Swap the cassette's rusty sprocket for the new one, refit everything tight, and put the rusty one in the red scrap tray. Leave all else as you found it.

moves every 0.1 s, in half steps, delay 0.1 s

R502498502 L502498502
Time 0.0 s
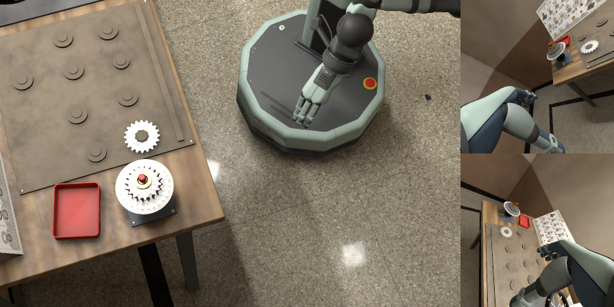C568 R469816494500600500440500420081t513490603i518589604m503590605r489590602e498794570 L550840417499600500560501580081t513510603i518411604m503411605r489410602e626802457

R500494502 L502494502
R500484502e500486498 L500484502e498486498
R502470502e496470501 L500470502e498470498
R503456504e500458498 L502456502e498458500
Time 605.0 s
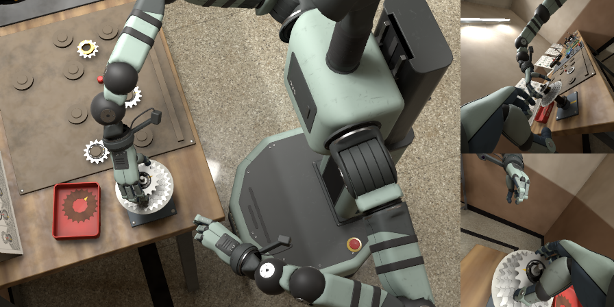C568 R460867382532595500487504401069t513499604i518581605m503579605r489576602e473807470 L495862350462588529570548446031t513491591i513431591m505463562r492466556e595844304

R500498502500506500500
hold
hold
R503500504
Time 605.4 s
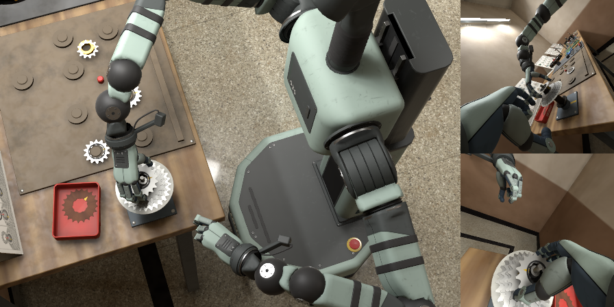C568 R460867381532595498483504402066t513499604i517578606m503578605r489576602e473807471 L495862350462588529570548447031t513491591i513431591m505463562r492466556e595844304

hold
R503498504501498504500
R504498501503496508500
R506500501504496510500
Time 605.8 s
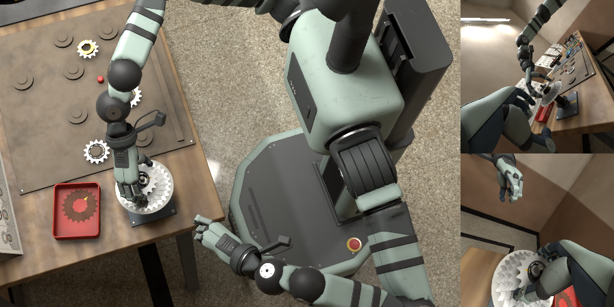C568 R460867382530595499484504401066t513499604i517578606m503578605r489576602e473806470 L495862350462588529570548446031t513491591i513431591m505463562r492466556e595844304

R506500501504496510500
R506498501504496510500
R506498501502496510500
R507498503502496510500t499505500i501497500
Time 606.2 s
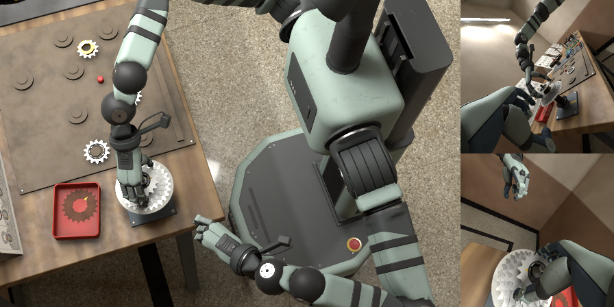C568 R461867381523597503486506401066t513500604i517578606m503578605r489576602e474804469 L495862350462588529570548446031t513491591i513431591m505463562r492466556e595844304

R505498503504496510500
hold
R502498502500500502500
hold
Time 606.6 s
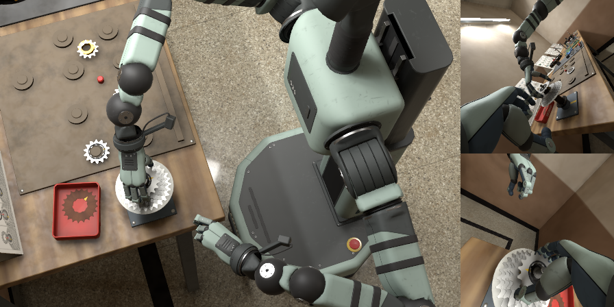C568 R462867381518598505488507401065t513500604i518578605m503578605r489576602e475802468 L495862350462588529570548446031t513491591i513431591m505463562r492466556e595844304

hold
R502500502504500497500
R504500501507500493500
hold
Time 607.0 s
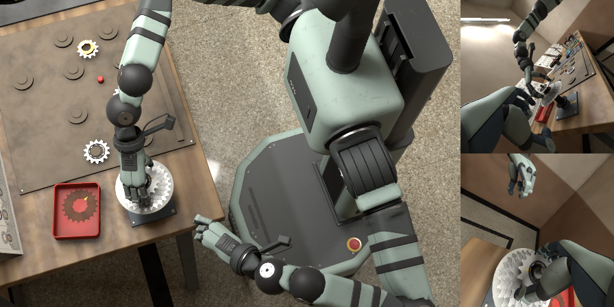C568 R462867381520598507488510401065t513500604i518578605m503578605r489576602e475802467 L495862350462588529570548446031t513491591i513431591m505463562r492466556e595844304

hold
R503498504
hold
hold
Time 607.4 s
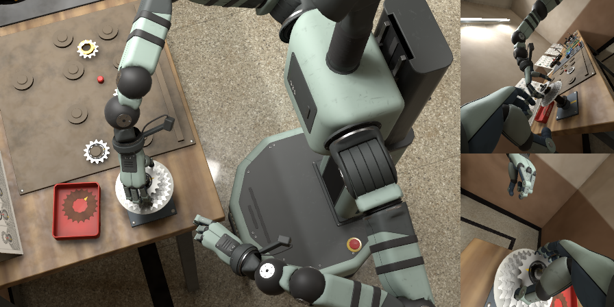C568 R462867381521598508488511401065t513500604i518578605m503578605r489576602e475802466 L495862350462588529570548446031t513491591i513431591m505463562r492466556e595844304

R501498504500498500500t501504501i499497500
R501500504
R503500504500496500500e495510497
Re495510497
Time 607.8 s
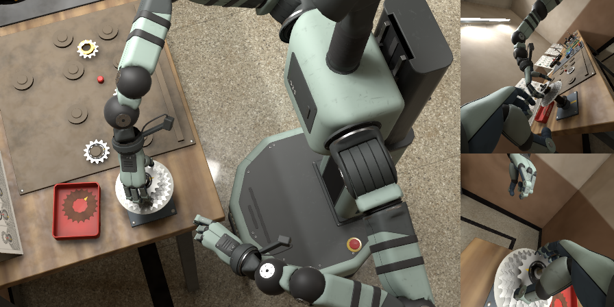C568 R462867382521597509490511401064t513501605i517577605m503578605r489576602e475803466 L495862350462588529570548446031t513491591i513431591m505463562r492466556e595843304

R500500502
R500500502500502500500t499504500m500499500
R500500502500504500500
R501500504498506500500
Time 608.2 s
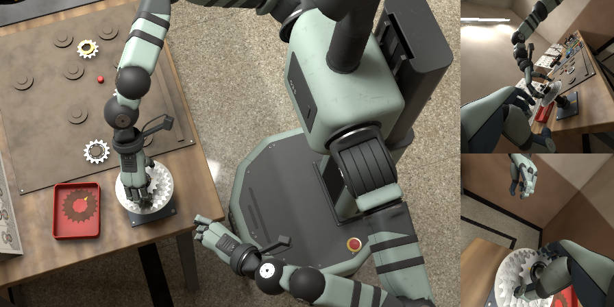C568 R462867382521597509489511401062t514502605i517576605m503577605r489576602e475803466 L495862350462588529570548446031t513491591i513431591m505463562r492466556e595843305

R500500502498502500500
R500500502500496500500i500498500m500499500
hold
R502498502500498500500
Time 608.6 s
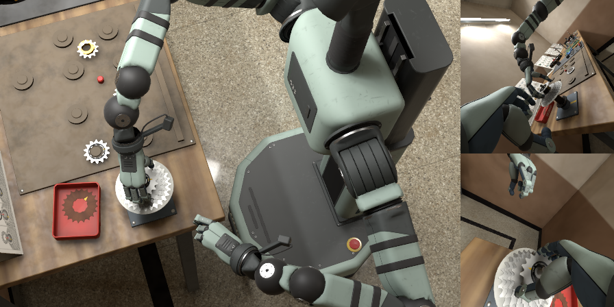C568 R462868381521597508489511401061t513503605i517576605m503576605r489576602e474804466 L495862350462588529570548446031t513491591i513431591m505463562r492466556e595843305

R503498504
Rt499504500m500499500
hold
R502498502500502500500
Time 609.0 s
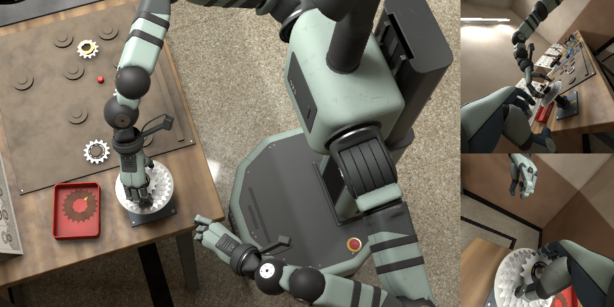C568 R462868382521597508490511401060t513503605i517575605m503576605r489577602e474803466 L495862350462588529570548446031t513491591i513431591m505463562r492466556e595843304

hold
hold
R503500504500494500500t500503500
R505500505500490500500
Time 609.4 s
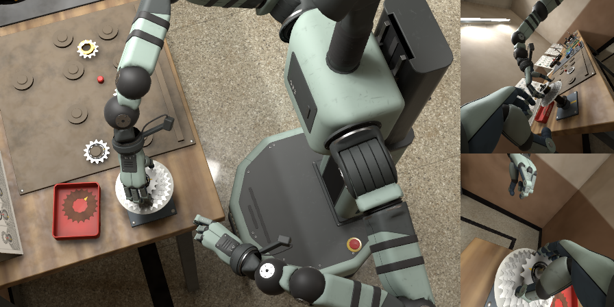C568 R462868382521597509491511401060t513503605i517575605m503575605r489577602e475803466 L495862350462588529570548446031t513491591i513431591m505463562r492466556e595843304

R505498505498490500500
R505498505498490500500
R505500505500488500500t501503500
R507500503500490500500
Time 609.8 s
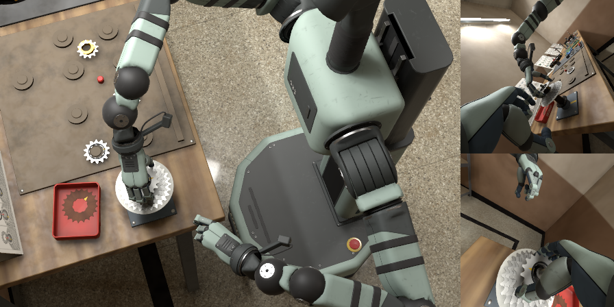C568 R463868382520597510499510401060t513503605i517575605m503575605r489577602e475803466 L495862350462588529570548446031t513491591i513431591m505463562r492466556e595843304

R504498501500494500500
hold
Rt499502500
hold
hold
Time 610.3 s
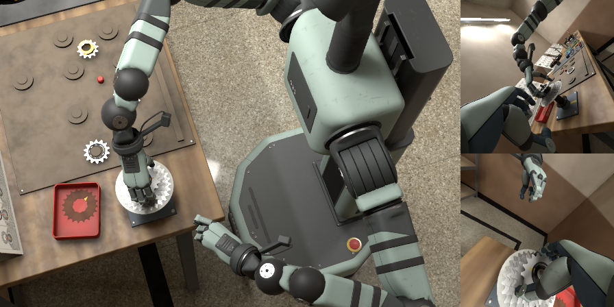C568 R463868382520597511502511401059t514503604i517575605m503575605r489577602e475803465 L495862350462588529570548446031t513491591i513431591m505463562r492466556e595843305

R503500504500496500500
R503500506500490500500
Rt500504500i500498500m500499500
hold
